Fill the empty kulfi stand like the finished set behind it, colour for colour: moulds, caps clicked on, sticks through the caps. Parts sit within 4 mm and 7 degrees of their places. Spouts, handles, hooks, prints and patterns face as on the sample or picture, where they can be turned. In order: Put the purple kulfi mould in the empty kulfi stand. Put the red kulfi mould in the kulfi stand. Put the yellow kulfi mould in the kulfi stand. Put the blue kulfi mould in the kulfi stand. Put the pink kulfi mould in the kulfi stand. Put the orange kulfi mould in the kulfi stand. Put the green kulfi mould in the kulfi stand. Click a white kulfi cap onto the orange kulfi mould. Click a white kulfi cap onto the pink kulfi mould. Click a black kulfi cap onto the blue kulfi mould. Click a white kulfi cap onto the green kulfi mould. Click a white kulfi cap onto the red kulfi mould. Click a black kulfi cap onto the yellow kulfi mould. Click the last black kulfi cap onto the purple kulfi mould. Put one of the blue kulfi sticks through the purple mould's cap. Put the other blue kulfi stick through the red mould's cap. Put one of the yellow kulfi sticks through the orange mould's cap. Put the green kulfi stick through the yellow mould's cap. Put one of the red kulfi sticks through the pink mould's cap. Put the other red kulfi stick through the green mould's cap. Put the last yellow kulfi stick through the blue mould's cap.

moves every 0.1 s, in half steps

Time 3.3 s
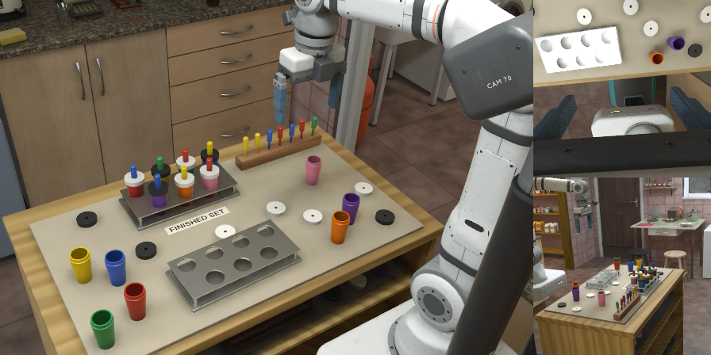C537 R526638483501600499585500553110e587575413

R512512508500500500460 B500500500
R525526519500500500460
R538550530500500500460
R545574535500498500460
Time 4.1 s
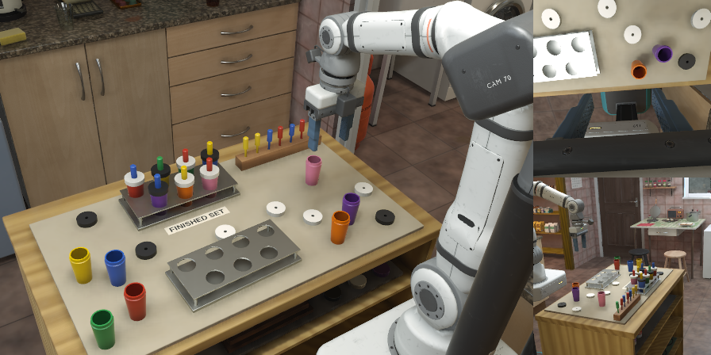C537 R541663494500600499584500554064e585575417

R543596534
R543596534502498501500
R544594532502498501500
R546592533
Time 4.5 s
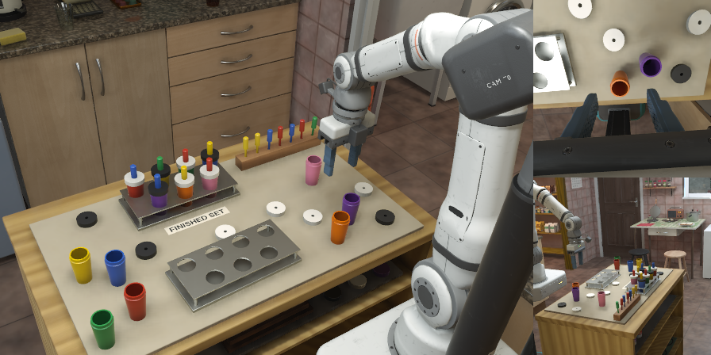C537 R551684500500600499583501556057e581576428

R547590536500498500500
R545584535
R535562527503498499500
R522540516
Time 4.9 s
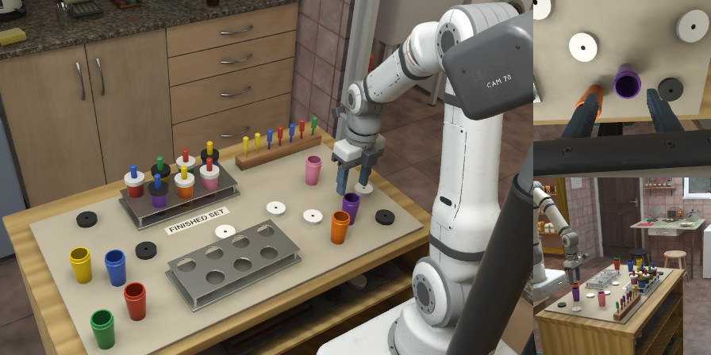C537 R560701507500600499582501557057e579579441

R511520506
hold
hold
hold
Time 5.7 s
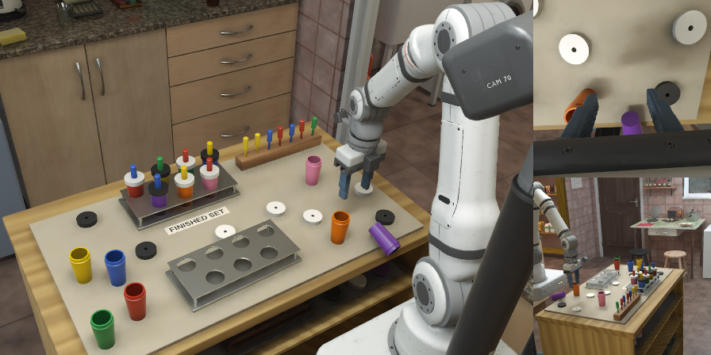C537 R561704508500600500582500557057e579580444

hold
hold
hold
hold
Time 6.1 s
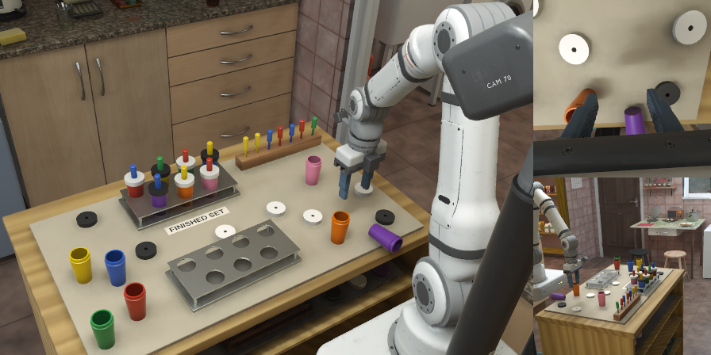C537 R561704508500600500582500557057e579580444

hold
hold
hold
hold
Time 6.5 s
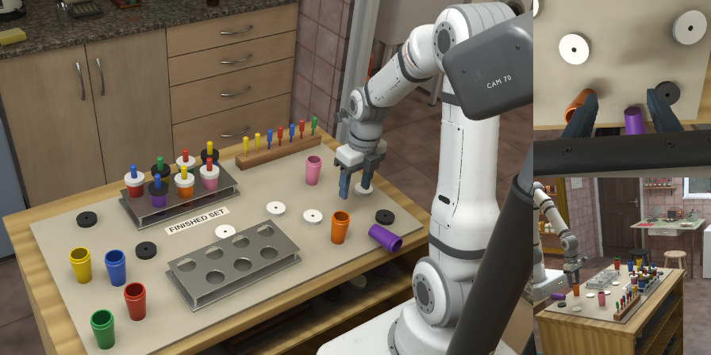C537 R561704508500600500582500557057e579580444

R504486495498500499503
R510474489495500496500
R524478473492500493500
R538496458486498491500
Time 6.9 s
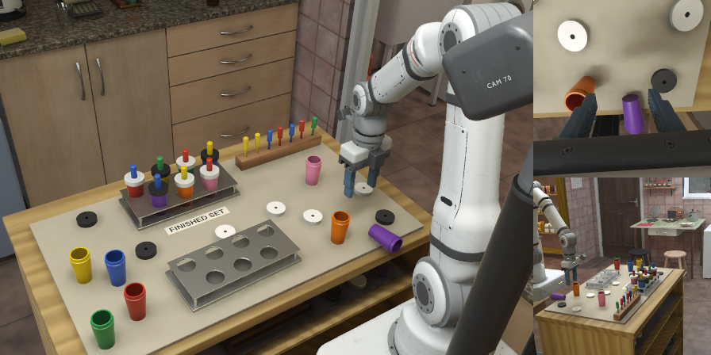C537 R565700504504600495582500557060e580579440

R555518441479498486500
R565534430474498483500
R568542426475498481500
R564540431477498481500
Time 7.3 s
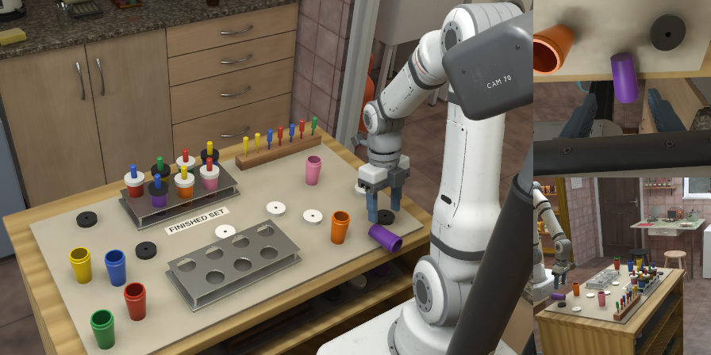C537 R578707489516596478581500559060e581579442

R548532447483498488500
R531520466490498492500
R515510482
R505502493
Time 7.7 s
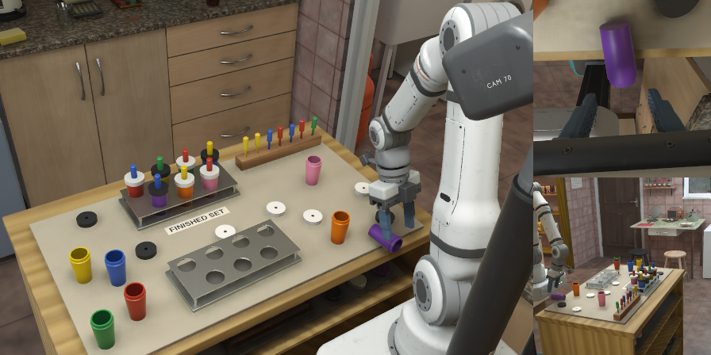C537 R584711482520594472580500560060e581580445

hold
hold
R501514503500498500500
R501526503500496500500
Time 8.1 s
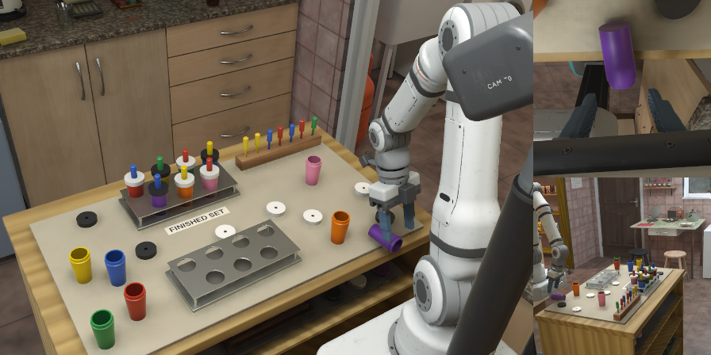C537 R584713483521594473580500560060e581580446

R501534503500494500500
R501536503500494500500
R500536500500496500500
R500530500
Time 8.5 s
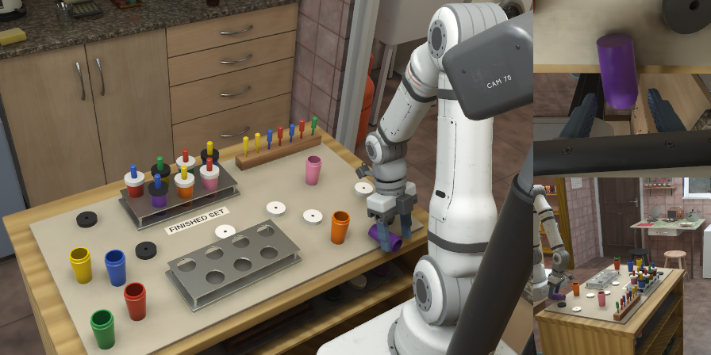C537 R584720483522594473577500563060e580583453

R500522500
R500516500502500501460
R500510500500500500460
R500506500500500500460
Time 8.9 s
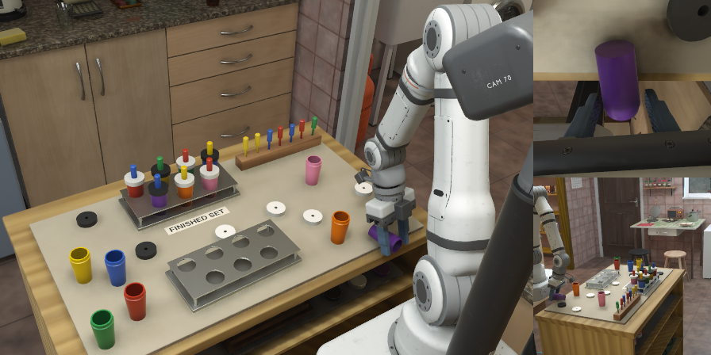C537 R584723483522594473578500563048e579585457

R500502500500500500460
R500500500500500500460
R500498500500500500490
R500500500500500500490
R500500500500500500490
hold
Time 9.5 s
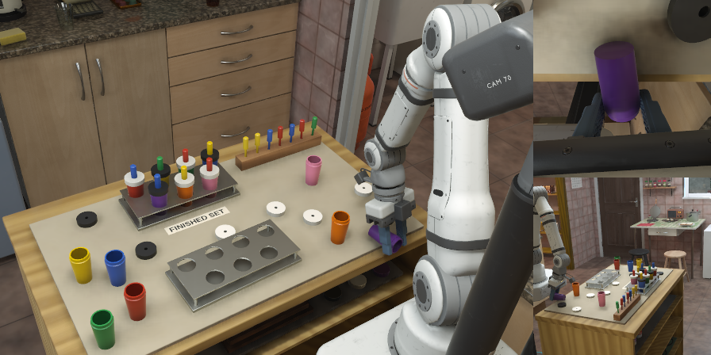C537 R584724483522594473578500563040e579585457

hold
hold
R500482500
R501466498
R501456498
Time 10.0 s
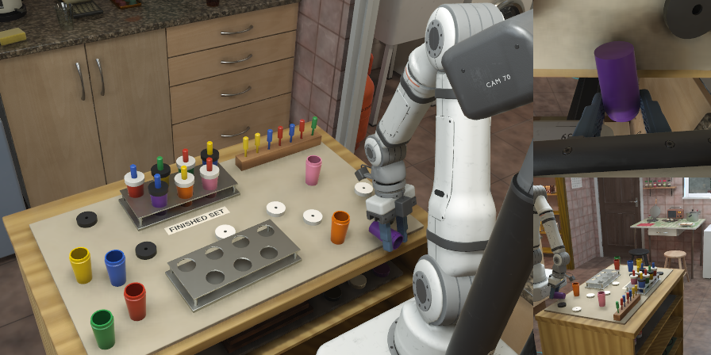C537 R584720483522594473577500563040e579584454

R499456502
R491466514500498500500
R480480527500494500500
R466494549500488500500
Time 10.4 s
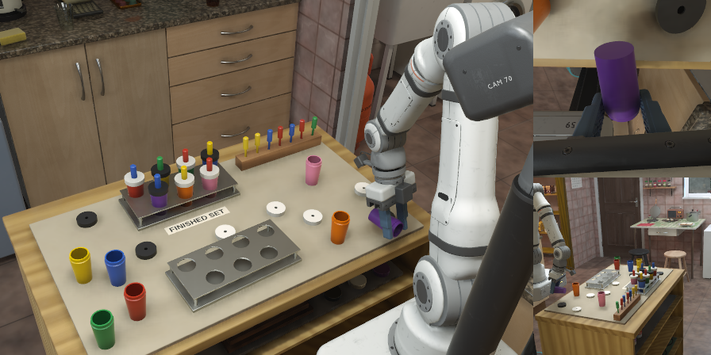C537 R582713486522594474576500565040e580581449

R455504569500484500500
R447510579500480500500
R444514580500478500500
R448516577500478500500
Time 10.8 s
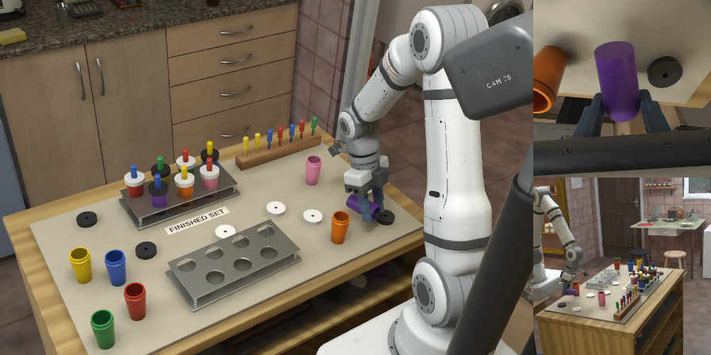C537 R572715502526594477566500575040e573587459

R452516570502482501500
R464512553502488501500
R475508534
R488504515499498502500
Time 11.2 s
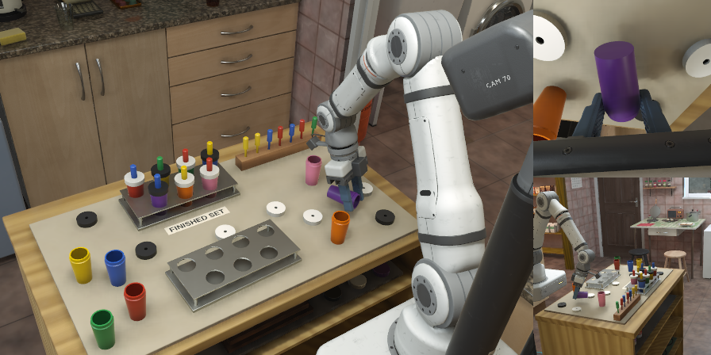C537 R564718514528594480559500581040e568593467

hold
hold
hold
R500512500
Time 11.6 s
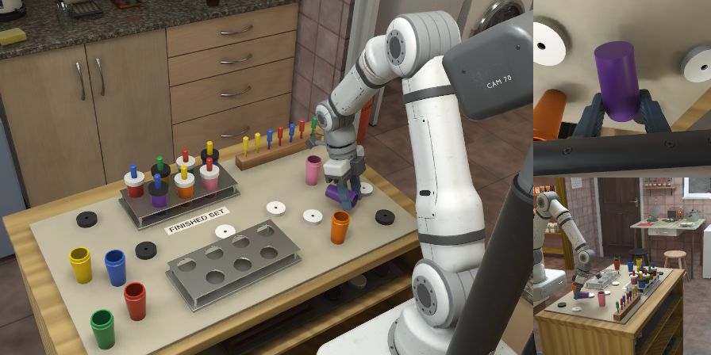C537 R563718514527594479559501581040e568593467

R500526500
R500526500
R500518500
R501510498
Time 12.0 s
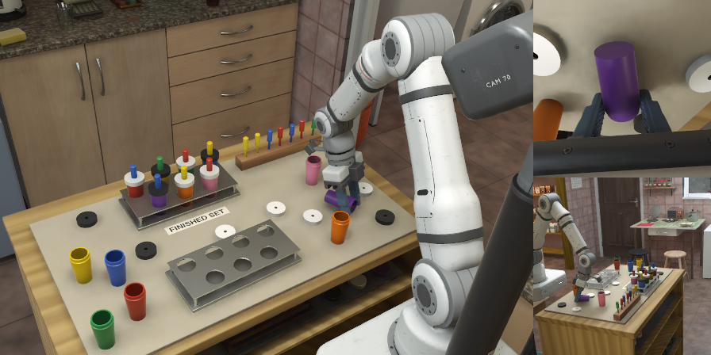C537 R563722514527594479559501581040e566595470

R500506500502500501511
hold
hold
hold
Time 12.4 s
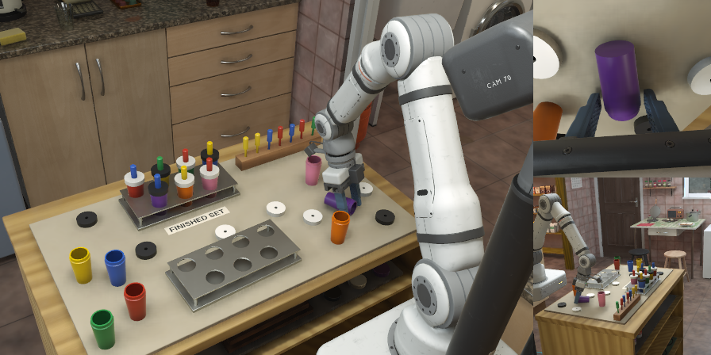C537 R563723514527594480559500581050e566595470

hold
hold
hold
hold
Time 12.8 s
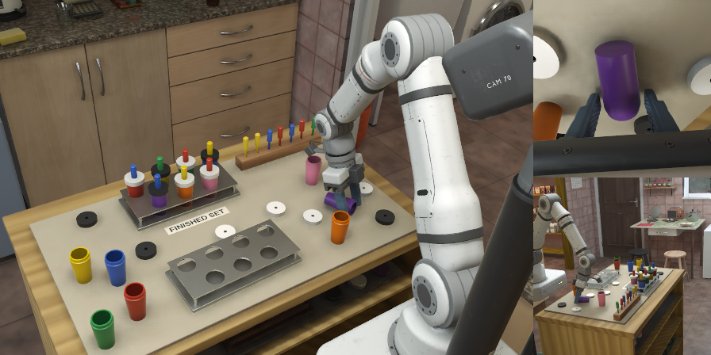C537 R563723514527594480559500581051e566595470

R500482500
R500464500
R500460500503500503500
R500466500507500509500
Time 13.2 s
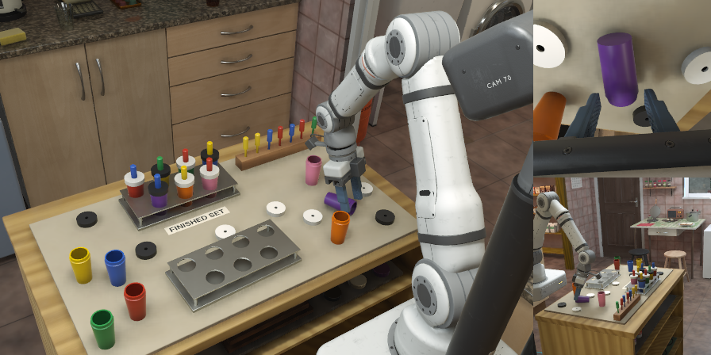C537 R563718514526595481559500581051e568592467

R497478503512500519500
R495486502519500526509
R495492502522498529500
R495492502521498531500
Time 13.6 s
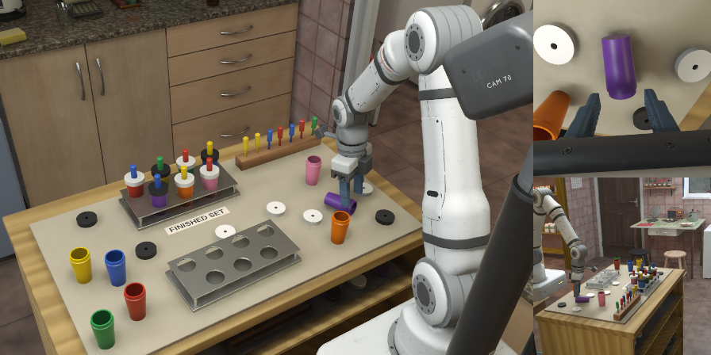C537 R562714515513599491559500581051e573587459

R496494505521500531500
R496494505521500531500
R495494502521500531500
R497492501521500531500
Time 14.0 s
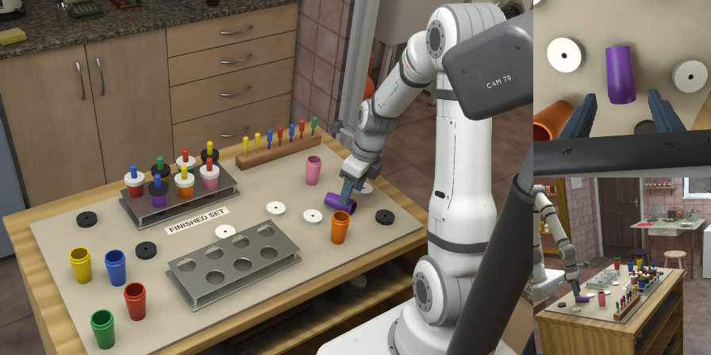C537 R561713516490599507558500581060e579583452

R497492501522500529500
R497492501522500529500
R497492501521500531500
R499492502521500531500
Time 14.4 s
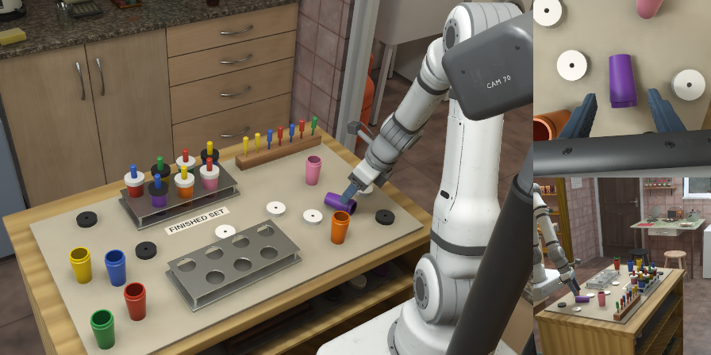C537 R561712516466591524559501581060e584581449

R501492503522498529500
R499494502522498529500
R499496502522500529500
R502496501520500526500
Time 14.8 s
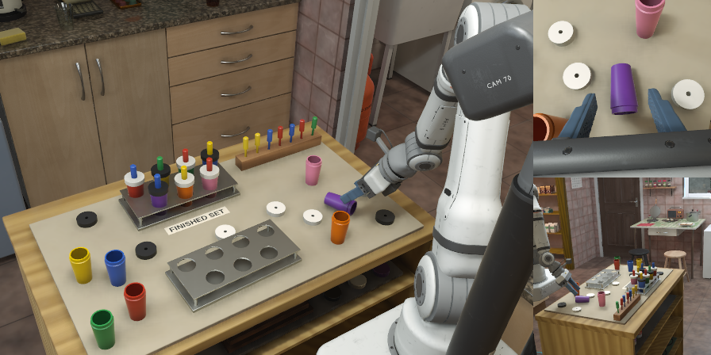C537 R561710516448577537559501581060e589582451

R504498501513500517500
R502498501506500506500
hold
R498500499
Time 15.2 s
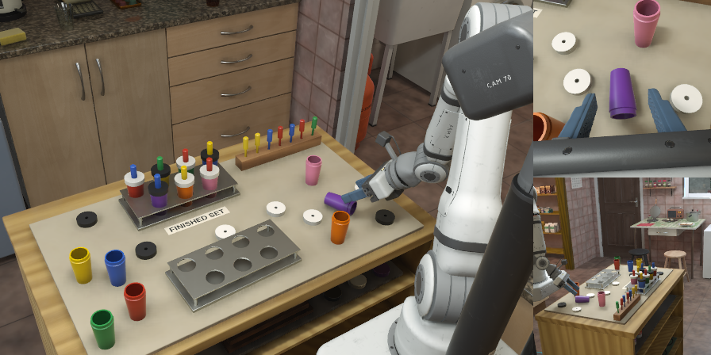C537 R561710516443571542559500581060e591583454

R500502500
R500514500
R498526499500498500500
R498534499
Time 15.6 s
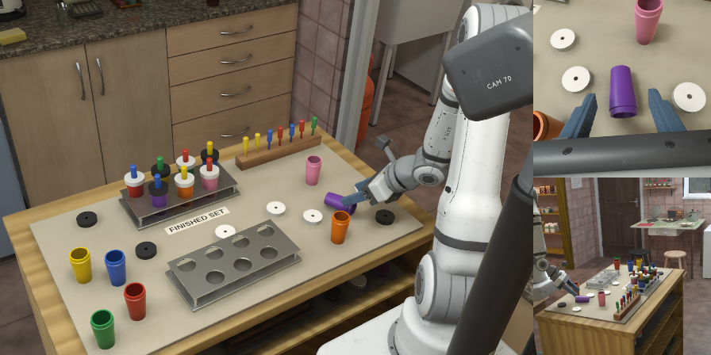C537 R561713516443571541558500581060e591585457

R498536499500498500500
R498536499
R500532500
R502524501
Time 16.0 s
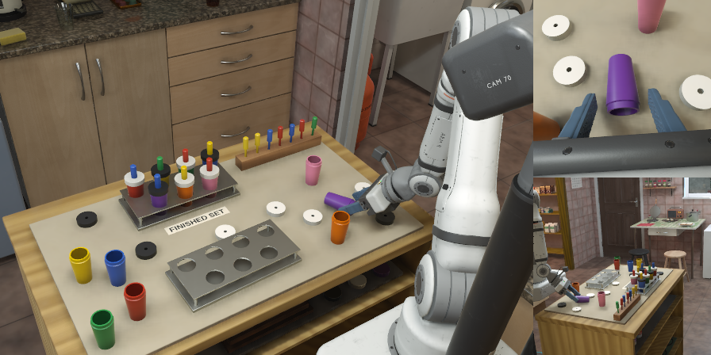C537 R560720516442571541557500582060e592589465

R500516500500500500460
R500510500500500500460
R500504500500500500460
R500502500500500500460
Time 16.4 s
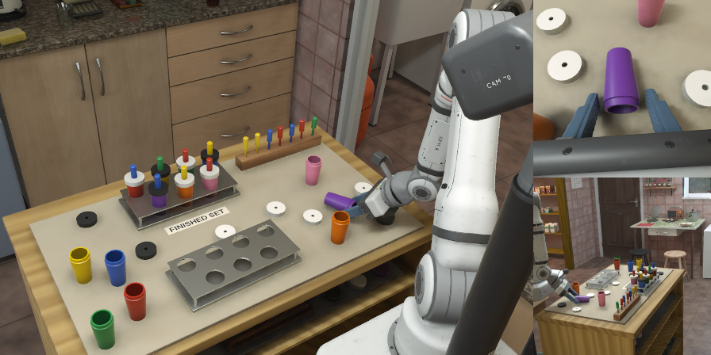C537 R560723516442571541557500582054e592591468

R501500498500500500460
R500500500500500500460
R500500500
hold
hold
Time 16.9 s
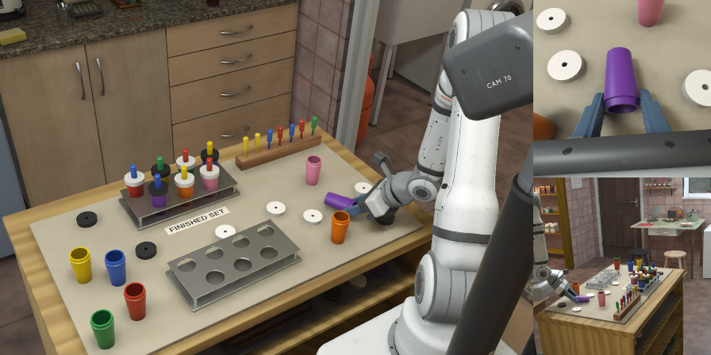C537 R561723516442571541557500582040e592591468

R500478500
R500456500
R499436497
R499424497498500499500
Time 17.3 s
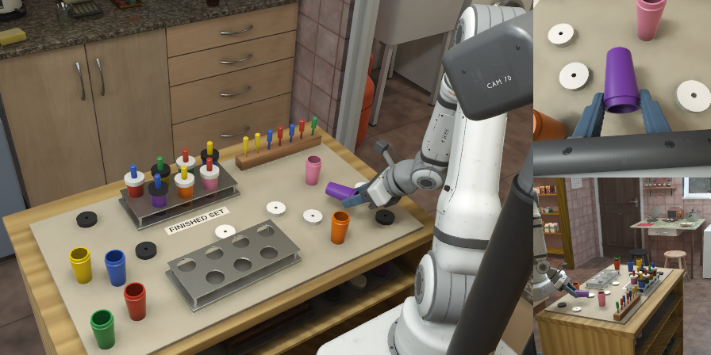C537 R560713516442571541557500582040e591586459

R494412494494500494500
R488410485489500488500
R470420470485500482500
R456434461482502479500
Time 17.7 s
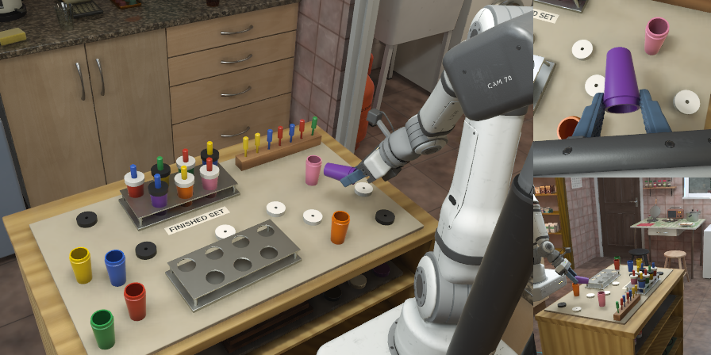C537 R556695511450580534558501582040e587577435

R448452454481502476500
R446466449480502474500
R442476448480502474500
R439484445478502473500
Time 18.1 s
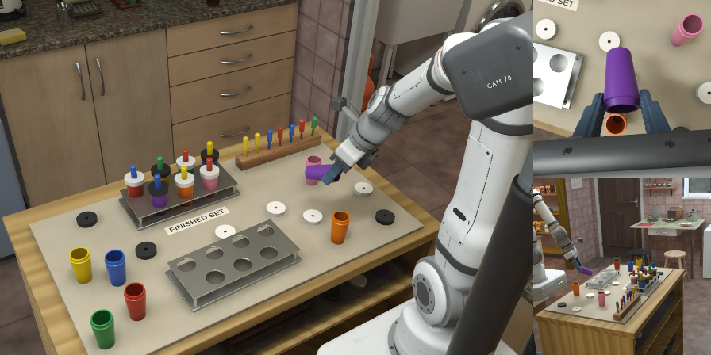C537 R544688501467592523559501581040e585575420

R438490442475502470500
R438494442475504470500
R440498443475504470500
R442500442475502468500
